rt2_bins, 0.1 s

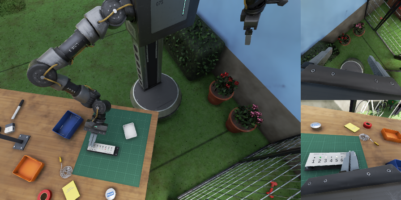R 393 -632 62, 52 -67 -52, -59 -73 35, 2. L 403 267 384, 14 39 -91, 59 -77 -24, 110. Base. Camera 701 -423 883, -41 21 -89, 50 87 -3

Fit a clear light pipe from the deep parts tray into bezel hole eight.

0 127 128 126 125 126 128 255 128 128 128 128 128 128 0 128 128 128
